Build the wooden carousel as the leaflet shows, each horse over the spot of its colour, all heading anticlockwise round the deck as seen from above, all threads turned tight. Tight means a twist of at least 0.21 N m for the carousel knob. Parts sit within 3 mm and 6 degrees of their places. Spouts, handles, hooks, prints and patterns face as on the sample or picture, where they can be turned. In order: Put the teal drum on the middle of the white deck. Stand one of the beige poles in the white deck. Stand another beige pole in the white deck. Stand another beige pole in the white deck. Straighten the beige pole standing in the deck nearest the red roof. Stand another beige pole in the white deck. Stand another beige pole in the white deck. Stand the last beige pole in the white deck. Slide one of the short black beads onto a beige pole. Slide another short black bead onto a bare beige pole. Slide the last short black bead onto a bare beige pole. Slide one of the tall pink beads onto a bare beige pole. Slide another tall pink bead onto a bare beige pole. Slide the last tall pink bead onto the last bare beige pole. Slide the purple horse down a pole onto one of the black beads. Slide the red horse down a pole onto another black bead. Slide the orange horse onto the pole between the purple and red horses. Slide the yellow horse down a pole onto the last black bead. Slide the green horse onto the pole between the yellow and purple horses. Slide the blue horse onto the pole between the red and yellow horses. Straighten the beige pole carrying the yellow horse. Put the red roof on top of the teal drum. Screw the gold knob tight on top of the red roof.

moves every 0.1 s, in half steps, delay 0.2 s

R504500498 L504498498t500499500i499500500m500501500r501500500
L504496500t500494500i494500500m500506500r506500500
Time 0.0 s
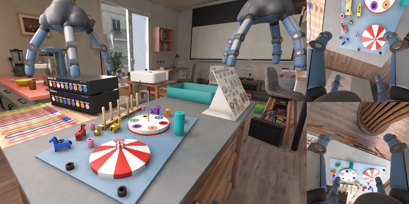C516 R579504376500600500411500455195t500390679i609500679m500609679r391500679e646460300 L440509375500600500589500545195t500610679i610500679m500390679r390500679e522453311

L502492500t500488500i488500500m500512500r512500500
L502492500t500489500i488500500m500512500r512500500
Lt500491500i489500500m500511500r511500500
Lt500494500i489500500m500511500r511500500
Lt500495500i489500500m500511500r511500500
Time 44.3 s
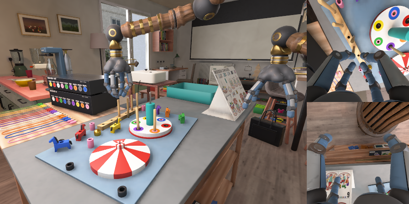C516 R630554419500600500400500498195t500390679i609500679m500609679r391500679e662512324 L456547450501600499599499484027t500523679i524500679m500476679r477500679e557450438

L502502502e496504498
L504498498e498506498
hold
L502500498
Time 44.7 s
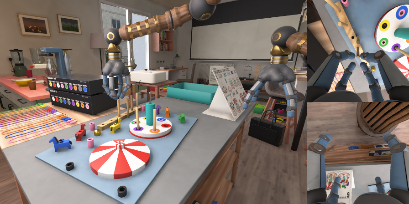C516 R630554419500600500400500498195t500390679i609500679m500609679r391500679e662512324 L454550453500600500599500484027t500523679i524500679m500476679r477500679e553450437

L500510496
L500522494
L502532494
L502538496
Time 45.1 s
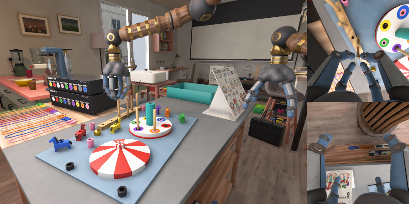C516 R630554419500600500400500498195t500390679i609500679m500609679r391500679e662512324 L454551452500600500599500484027t500523679i524500679m500476679r477500679e553451436

L502532498
L504520498
L504508498
hold
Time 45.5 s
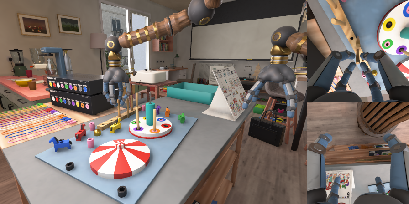C516 R630554419500600500400500498195t500390679i609500679m500609679r391500679e662512324 L453559452500600500599500484027t500523679i524500679m500476679r477500679e551455434

hold
Lt500497500i498500500m500502500r502500500
Lt500494500i495500500m500505500r505500500
hold
Lt500494500i495500500m500505500r505500500
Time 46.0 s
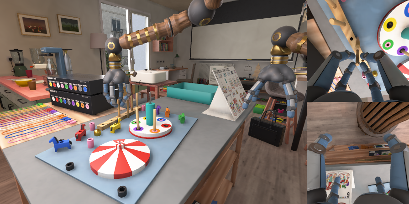C516 R630554419500600500400500498195t500390679i609500679m500609679r391500679e662512324 L454560452500600500599500484025t500522679i524500679m500477679r477500679e551456433

Lt500494500i495500500m500505500r505500500
Lt500494500i495500500m500505500r505500500
Lt500494500i495500500m500505500r505500500
Lt500494500i494500500m500506500r506500500
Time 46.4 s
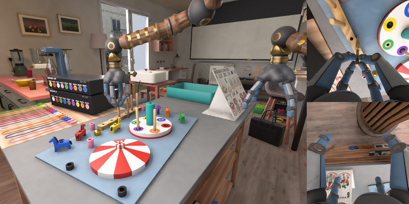C516 R630554419500600500400500498195t500390679i609500679m500609679r391500679e662512324 L454560452500600500599500484014t500516679i519500679m500482679r482500679e551456433

Lt500499499i499500499m500501499r506500499
Lr506500499
Lt500491495i490501495m501511494r508500495
Lt500482491i477500487m500524487r520500487
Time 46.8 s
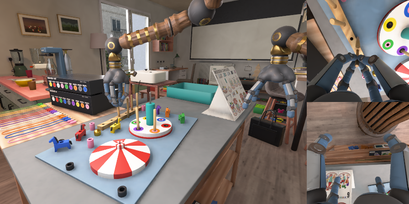C516 R630554419500600500400500498195t500390679i609500679m500609679r391500679e662512324 L454560452500600500599500484009t500512680i516499680m500484680r487500680e551456434

Lt500476486i467500479m500533479r529500479
Li468500478m500533478
L502494498t500477485i468501478m501534477r528500479
L502478498i467500477m501534476r529500479e496486506
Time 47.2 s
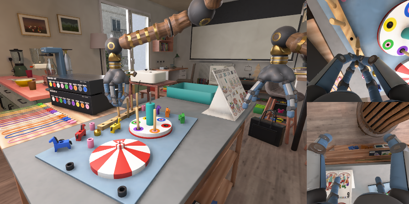C516 R630554419500600500400500498195t500390679i609500679m500609679r391500679e662512324 L454560452500600500599500484005t500510679i514499679m499485680r489500679e551456434

L502456498
L502430498t500476484i466500476m501535475r530500478
L506416494500498500500
L527428477500492500500t500475483i465500474m502537473r531500476e533468521
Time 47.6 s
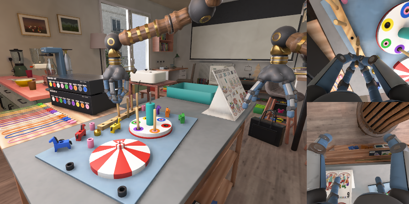C516 R630554419500600500400500498195t500390679i609500679m500609679r391500679e662511324 L454555452500600500599500484005t500510679i514499679m499485680r490500678e552453435

L550456456498486500500e553478518
L568492441498480500500
L576524433498478498500
L576538433498478498500
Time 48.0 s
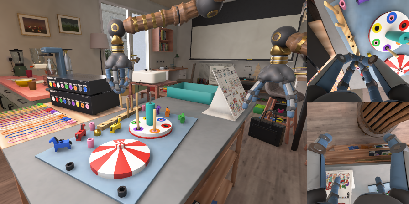C516 R630554419500600500400500498195t500390679i609500679m500609679r391500679e662512324 L461541446499600501600501492004t500509679i514499679m499485680r490500678e561447439

L570540437498478498500
L550538456500484498500e536514493
L529532475500492500500e516510495
L514518487
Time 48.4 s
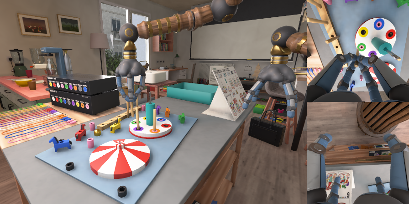C516 R630554419500600500400500498195t500390679i609500679m500609679r391500679e662512324 L476549433500600500600500508005t500509679i514499679m499485680r490500678e576451438

hold
hold
Lt501475483i464500474m503537473r530499477
hold
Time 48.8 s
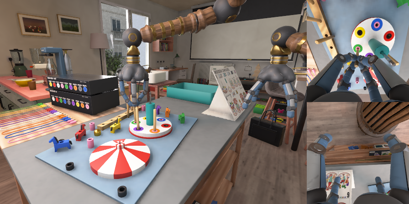C516 R630554419500600500400500498195t500390679i609500679m500609679r391500679e662512324 L478553430500600500599500510005t500509679i514499679m499485680r490500678e578453438

L506490498498500504500
L508486500496500508500
L510494500496500510500
L508504500498500508500
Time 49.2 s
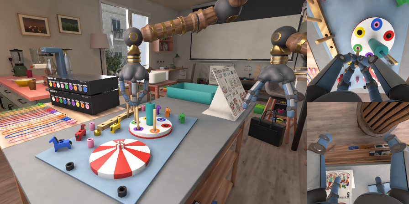C516 R630554419500600500400500498195t500390679i609500679m500609679r391500679e662512324 L479552430498600499599502510005t500509679i514499679m500485680r490500678e579453438

L504506498498500504500
hold
Lt501476483
Lt501476483
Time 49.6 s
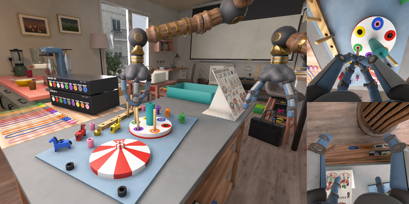C516 R630554419500600500400500498195t500390679i609500679m500609679r391500679e662512324 L480553431493600497599507510005t500509679i514499679m500485680r490500678e584454437

Lt501476484
L504500502t501476484
L506504504t501476484i464499474
L504506502t501476484m503537473
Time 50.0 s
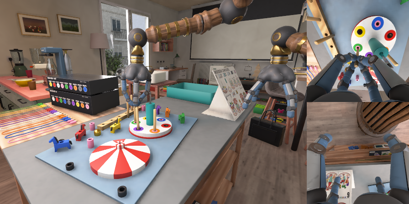C516 R630554419500600500400500498195t500390679i609500679m500609679r391500679e662512324 L479553431493600497599507510004t500509679i514499679m500485680r490500678e584454436

L502506500t501476484r530499478
L502508498t501476484
L502508498t502476484
L502504498t502476484
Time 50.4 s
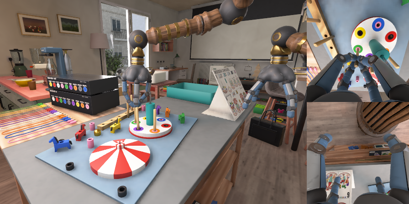C516 R630554419500600500400500498195t500390679i609500679m500609679r391500679e662512324 L480554432493600497599507510004t500509679i514499679m500485680r490500678e585455436

Lt502476484
Lt502476484
Lt502476484
L502502498t502476484r529499478
L502510496t502476484
L502518494t502476484
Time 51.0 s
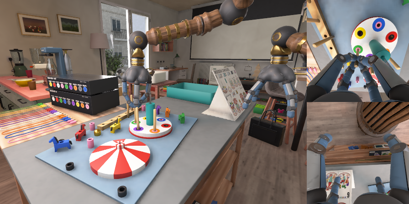C516 R630554419500600500400500498195t500390679i609500679m500609679r391500679e662512324 L480555432493600497599507510004t500509679i514499679m500485680r490500678e584455436

L502524494t502477484m504538472
L502524494t502477484
L502518494t502477484r529499479
Lt500475483i465501475m500537474r531501476
